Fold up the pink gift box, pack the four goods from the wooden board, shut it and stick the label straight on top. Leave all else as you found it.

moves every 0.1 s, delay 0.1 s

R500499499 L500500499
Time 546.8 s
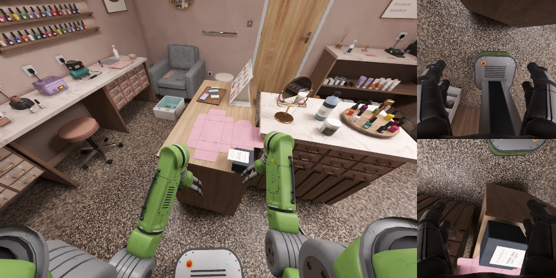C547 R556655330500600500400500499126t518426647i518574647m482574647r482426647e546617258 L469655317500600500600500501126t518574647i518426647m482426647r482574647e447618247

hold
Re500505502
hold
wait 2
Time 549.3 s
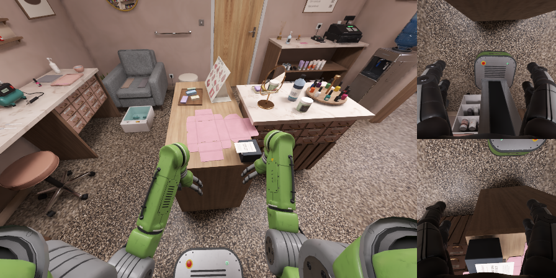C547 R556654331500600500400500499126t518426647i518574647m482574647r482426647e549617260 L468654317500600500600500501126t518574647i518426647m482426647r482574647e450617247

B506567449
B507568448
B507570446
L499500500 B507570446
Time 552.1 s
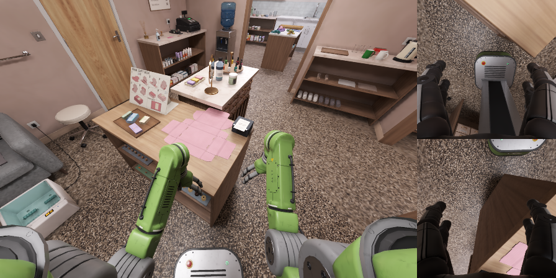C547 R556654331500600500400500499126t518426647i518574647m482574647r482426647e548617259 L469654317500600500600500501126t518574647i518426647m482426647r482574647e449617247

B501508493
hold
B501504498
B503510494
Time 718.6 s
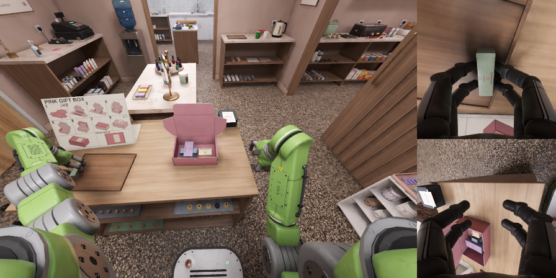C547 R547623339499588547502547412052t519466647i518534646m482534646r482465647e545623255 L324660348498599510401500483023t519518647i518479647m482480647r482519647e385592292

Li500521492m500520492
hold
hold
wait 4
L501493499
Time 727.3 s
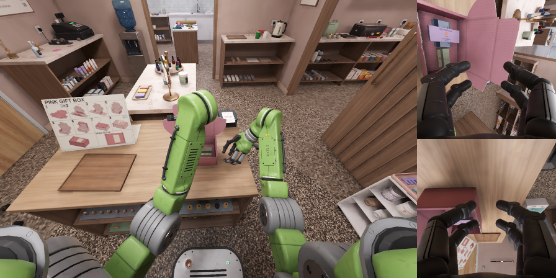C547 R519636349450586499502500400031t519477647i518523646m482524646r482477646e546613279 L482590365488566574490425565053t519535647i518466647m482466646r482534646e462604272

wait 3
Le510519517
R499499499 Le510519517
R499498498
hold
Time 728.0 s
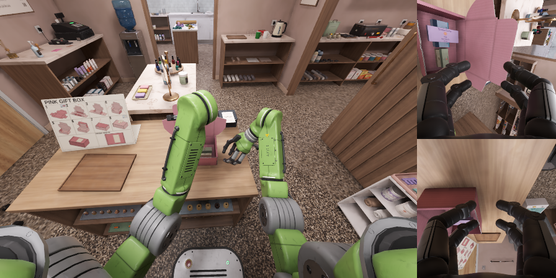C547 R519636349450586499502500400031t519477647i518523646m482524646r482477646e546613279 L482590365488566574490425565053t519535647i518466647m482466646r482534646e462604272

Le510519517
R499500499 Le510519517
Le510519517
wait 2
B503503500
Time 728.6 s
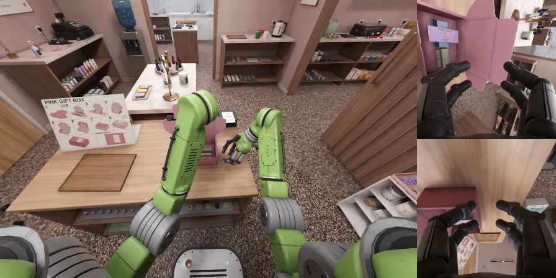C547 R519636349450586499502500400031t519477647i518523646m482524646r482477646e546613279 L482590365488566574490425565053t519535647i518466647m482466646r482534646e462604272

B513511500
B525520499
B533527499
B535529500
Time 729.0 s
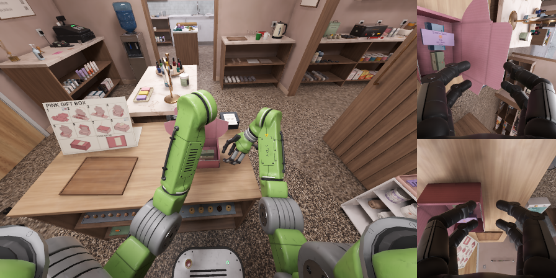C547 R518635350449586500502501400031t519477647i518523646m482524646r482477646e546613280 L481589365488565575490424565053t519535647i518466647m482466646r482534646e462604272

L497501503500500500500 B530525500
L502498497 B519515499
hold
hold
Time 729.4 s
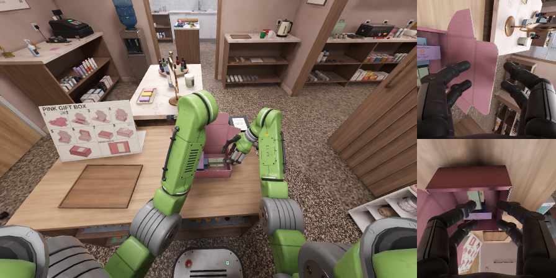C548 R520636347450587499502499400031t519476647i518523646m482524646r482477646e549612275 L483591363489566574490425565053t519535647i518466647m482466646r482534646e465604268

hold
hold
hold
hold
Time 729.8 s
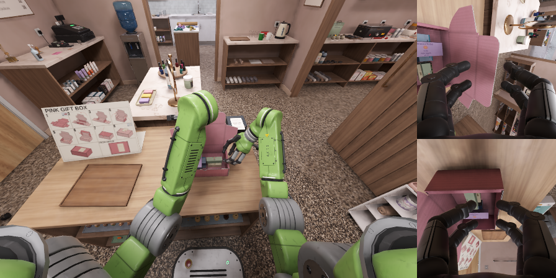C547 R518635350449586499502500400031t519476647i518523646m482524646r482477646e545613280 L482589365488565575490424565053t519535647i518466647m482466646r482534646e462604273

hold
hold
hold
hold
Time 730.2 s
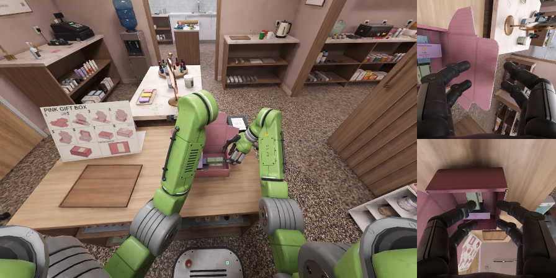C547 R519636349450586499502500400031t519476647i518523646m482524646r482477646e546612279 L482590364488566575490425565053t519535647i518466647m482466646r482534646e463604271

R499506499 L499507508499500500500
R498512499e500504500 L497515517e503510514
R498513499 L497517520499499499500
R498513499 L498517519499499499500
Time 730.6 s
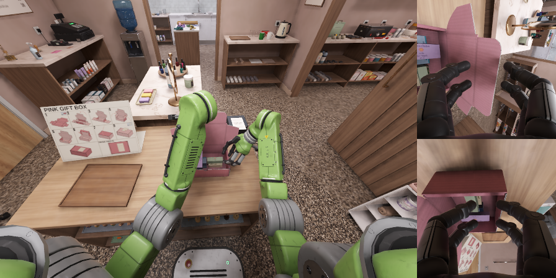C547 R518638349450586499502500400031t519476647i518523646m482524646r482477646e546613278 L481593369488567574490425566053t519535647i518466647m482466646r482534646e463605274

R499512498 L498516518498500500500
R500510498 L498516516499500500500
R500507498 L499518512503500500500
L500519507508499501500
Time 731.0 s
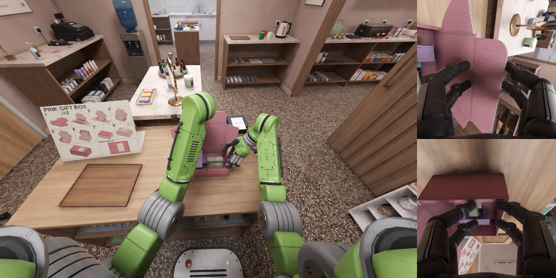C547 R518641349450586500502501400031t519476646i518523646m482524646r482477646e546616278 L481601378487568572489427567053t519535647i518466647m482466646r482534646e463607280

Ri500501501 L500515501511496500500
R500506499499499500500t499500500 L500508496513492499500
L500505493514489499500
Ri500502501 L500505493514489499500t500499500
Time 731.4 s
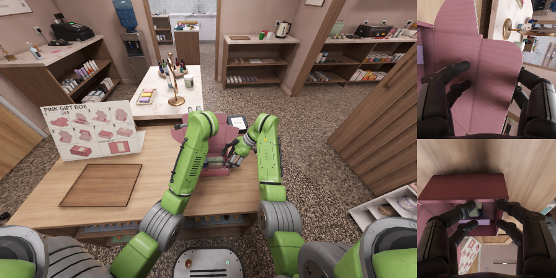C547 R518641349450587499502500400031t519476646i518523646m482524646r482477646e546616278 L481605378481555581484417553054t519536647i518466647m482465646r482534646e463617275

Ri500502502 L500507494514488499500
Ri500503502 L500508495514487499500i500502500r500499500
L500509495514487499500t500494499i500507499m500506500r500493499
L500510495514488498500t500490498i500512498m500511499r500488498
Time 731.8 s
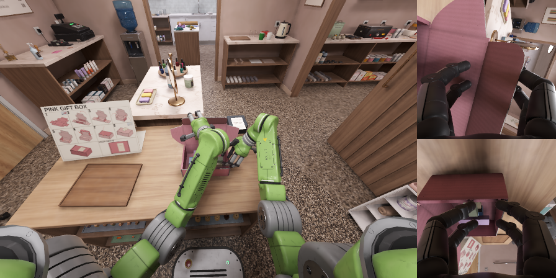C547 R518642349450587499502500400030t518476646i518522646m482524646r482477646e546616279 L480607375468539586475409532055t518538647i518467647m482466646r482534646e463623269

Rt501501501i500504503 L500511496513489498500t500489498i500511498m500511499r500488498
L500511497513491499500t500493499i500504499m500506499r500496499
R500506500500500500500i500505503 L501510497512491499500t500498500i500498500m500500501r500502500
L501511496512491499500t500501500i500495501m500496501r500506501
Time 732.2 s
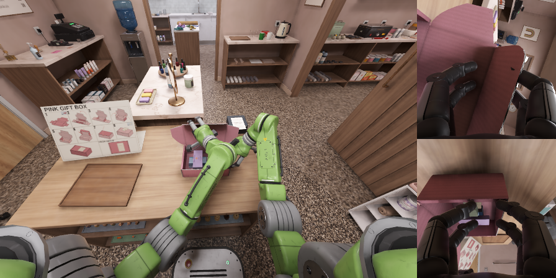C547 R518641349450587499503500400030t518477647i518523646m482524646r482477646e546616279 L480610373456524587470405511039t518532646i518477645m482475644r482523645e464629266

R500507499 L501514496512492499500i500494501m500493502r500506501
Ri500505502 L500516497511494499500t500499500i500495501r500505501
L500517498510494499500t500498500i500496501m500491503r500504501
Ri500506502 L500517498509494498500i500497501m500490503r500503501
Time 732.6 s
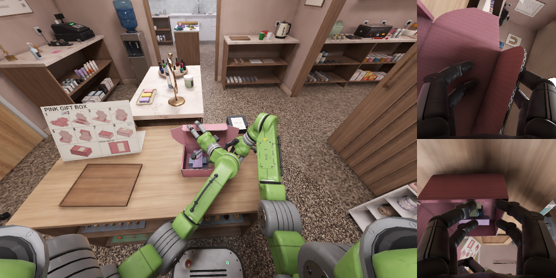C547 R518641349450587499503500400030t518477647i518523646m482524646r482477646e546616279 L480614371449510585468406492052t518538647i518471646m482476644r482530646e464632264

Rt501500499 L500512499506496499500t501496500
L498505501501498499500t501493499i500501500m500491502r500499500
Ri500507502 L495488500494501499500t501490499i500505499m500495502r500495499
R500506500t501499500 L492473499488502500500t501488498i500507498m500498501r500493498
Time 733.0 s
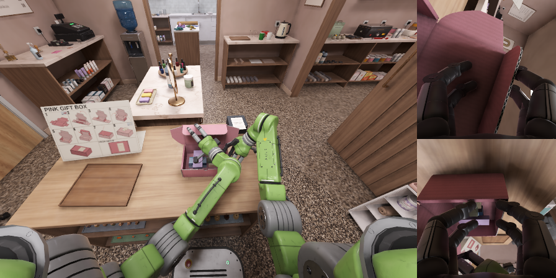C547 R518641349450587499503500400030t519477646i518523646m482524646r482477646e546616279 L481616371446506584467407486055t518540647i518469647m482475644r482531646e465634264

R500502499 L488474498489503500500t500492499i500505499m500501500r500495499
R501497499 L484484497492505499500t500494500i500504500m500503500r500497500
R506488501t500499500 L474487494492508499500i500501500
R511477505t499500500 L464484492489511498500m500501501
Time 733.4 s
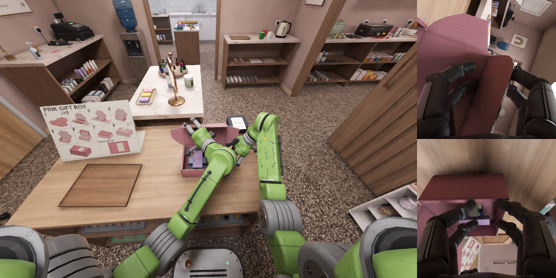C547 R518640349450587498502499400035t520476646i518527648m482524646r482477646e546615278 L475607369452520586467406503038t518529646i518476646m482474645r482525645e463630263

R520471511i500497499 L455484494485515497500t500506500i500490501m500492501r500509501
R529471517501501501500i500495498 L451488498483517496500e479491498
R536472522 L455493502482519494500r500508501
R539473525502501501500 L464498505481519493500
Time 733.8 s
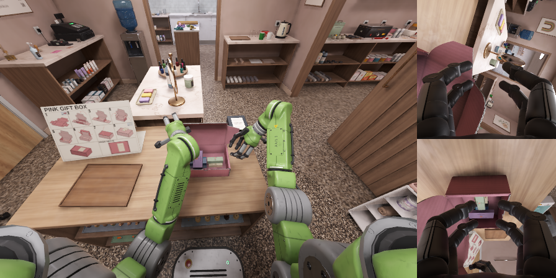C547 R529630355449586499502500400034t519476646i518525647m482524646r482477646e550605284 L457603368474541587466411532050t518533646i518468646m482468646r482532646e453629260

R536473527i500499500 L476503507480518491500
R530473529501501500500 L486505507479516489500
R519474533502502500500 L492506507478515488500
R507478534 L495506507478515488500
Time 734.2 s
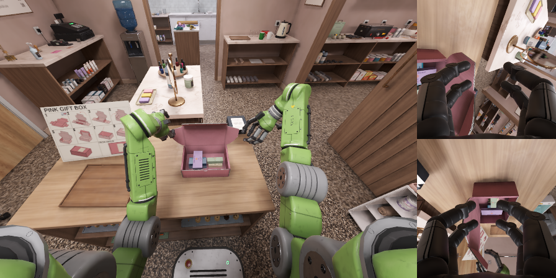C547 R543618368448585501501501400032t519476646i518524647m482524646r482477646e557590294 L448606371503568573467431565053t518534646i518466646m482466646r482534647e446620269

R493485528502501500500 L496507507479515488500
R484492519502501501500 L496508507479515488500
R481498508 L496508507479515488500
R484502500501501500500 L497508507479515488500
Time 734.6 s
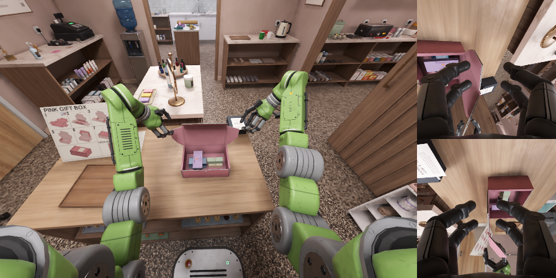C547 R540613378447585503500503400032t519476646i518524647m482524646r482477646e558586305 L447610373530584544476462589053t518534646i518466646m482466646r482534647e439606283

L498508506480514489500
R497500498 L498507505483512490500
L499506504488508492500
L499503502493505495500
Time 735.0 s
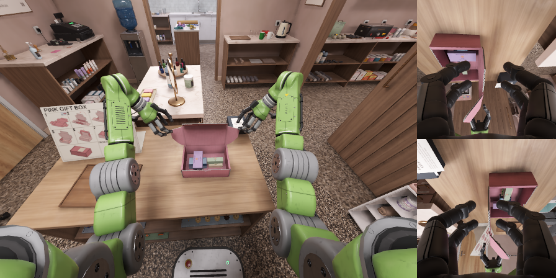C547 R537614378447585504499504400032t519476646i518524647m482524646r482477646e557588305 L447613376550586512491491599053t518534646i518466646m482466646r482534647e433590297

L500501499497503498500
L500500498
hold
hold
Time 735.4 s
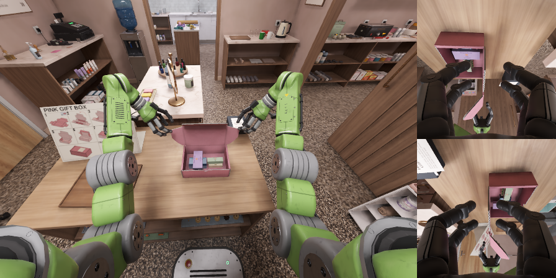C547 R537614378447585504499504400032t519476646i518524647m482524646r482477646e556589305 L447614376553585506494496600053t518534646i518466646m482466646r482534647e431586301

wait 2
R500500499
hold
R500499499
hold
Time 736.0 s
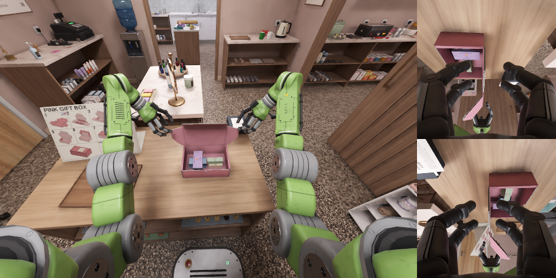C547 R537614378447585503499504400032t519476646i518524647m482524646r482477646e556589305 L447614376553585506494496600053t518534646i518466646m482466646r482534647e431586301

hold
hold
R492512494503501500500t500505500i500495500m500495500r500505500 L514512496503500500500t500495500i500505500m500505500r500494500
R484524491506502500500t500511500i500489500m500490500r500511500 L526524493505499500500t500489500i500511500m500511500r500489500
R482526492504506500500t500511500i500488500m500489500r500511500e490538485 L524526493504491500500t500489500i500512500m500512500r500488500e509523492
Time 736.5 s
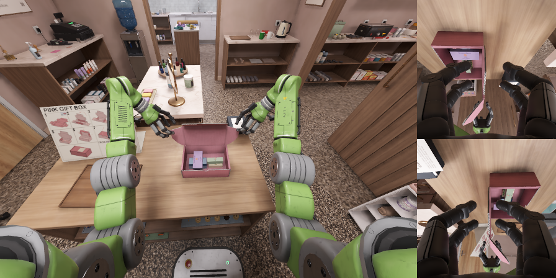C547 R535618377447585506498506400027t519479646i518522647m482522646r482479646e556592304 L451618375553584509494493600048t518532646i518468647m482468646r482531647e432589299

R485521495501511501500t500502499i500495499m500496499r500504499 L517520496502482500500t500489500i500512500m500512500r500488500
R489515497500515501500t500506497i500489496m500489496r500511496 L511516497501473499500t500489500i500512500m500511500r500488500
R493510497500517501500t500502500i500498500m500497500r500502500 L507511496500468499500t500489500i500511500m500511500r500489500
R496505497501518501500t500504500i500494499m500495499r500505499 L503505496500462499500t500497499i500506498m500506498r500494498
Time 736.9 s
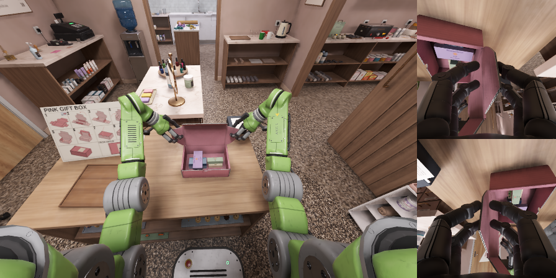C547 R529626377449584518480509402007t519487645i518510645m482511644r482490645e552607298 L457626375547584526464491593018t518517646i518483647m482482646r482517647e438603290

R498502495500519501500t500507497i500490496m500491496r500509496 L501501494500458498500t500494497i500511495m500511495r500489495
R498500490500524501500t500512494i500484492m500484492r500515492 L501500490500460498500t500489495i500516492m500517492r500484492
R496500486500530500500t500510496i500489495m500487494r500511495 L502500488500464499500m500519492r500485493
R493500485500538501500i500493496r500509496 L503500486500465499500t501489496i500510496m500520492r500490496
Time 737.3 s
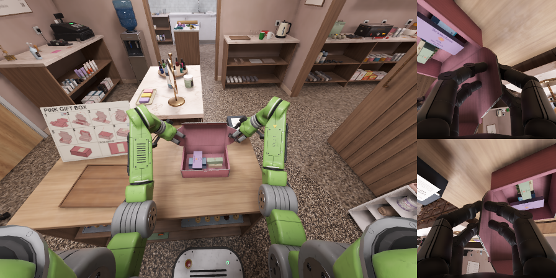C547 R527627374457583534449509414000t518489645i518504643m482510644r482494643e549616290 L458627372527583549419492558000t518512645i518497641m482485646r482503641e443614277

R491500485499545502500i500494497m500487494r500508497 L505500486500465498500m500521491
R489500487499546502500t500509496m500487494r500506497 L508500489500468498500
R489500491500544501500t500508496i500495498m500487495r500504498 L509500492499471499500
R489500494500541501500i500496498m500488495r500503498 L511500494499475499500m500519492
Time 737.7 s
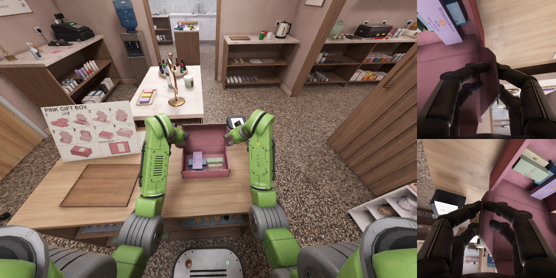C547 R524627369484583554408507461000t518489645i518504643m482512645r482496643e542625279 L460627368502583556401494514000t518512645i518497642m482486646r482503642e449619270

R488500496499538502500i500497498r500502499 L511500496500479499500
R490500497499530502500t501507497 L510500497500483499500
R493500498500522501500t501508497m500486495 L508499498500486499500
R496500499500512501500t500508496i500495498m500485493r500504498 L504499499500491500500t500491496m500517492r500491495
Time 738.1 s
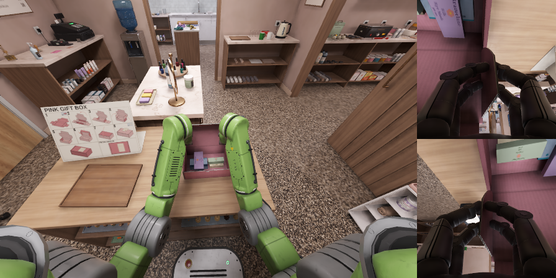C547 R520627368510583555401506510000t518489645i518504643m482511645r482495643e534626277 L464627366487583554401495484000t519511645i518497642m482488646r482503642e454618271

hold
R501499499500501500500
hold
Rt501509496i500494497m500485493r500505497 L500499499
